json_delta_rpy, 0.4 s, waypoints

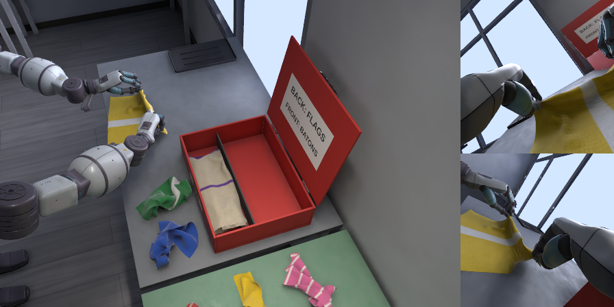R 914 0 66, 30 44 -85, 48 70 53, 0, tips 16 57 150, 29 64 154, 6 66 153. L 881 247 79, 79 1 -62, -62 0 -79, 0, tips 21 -52 152, 28 -70 154, 6 -65 153. Base. Camera 847 -1112 1254, 20 59 -78, 95 -32 0

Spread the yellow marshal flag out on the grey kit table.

{"right": {"position": {"x": -7.2, "y": -0.5, "z": -10.2}, "thumb": {"thumb_x": 8.1, "thumb_y": 20.6, "thumb_z": -9.3}, "index": {"index_x": -0.1, "index_y": -17.3, "index_z": -8.1}, "middle": {"middle_x": 0.8, "middle_y": -7.9, "middle_z": -3.7}}, "left": {"position": {"x": -14.4, "y": 0.6, "z": -13.5}, "rotation": {"roll": 0.1, "pitch": -0.1, "yaw": 0.0}, "thumb": {"thumb_x": 4.1, "thumb_y": -24.6, "thumb_z": -11.1}, "index": {"index_x": 0.9, "index_y": 18.5, "index_z": -7.5}, "middle": {"middle_x": 0.7, "middle_y": 5.0, "middle_z": -3.3}}, "base": {"forward": -0.2, "left": 0.1, "turn_left": 0.0}}
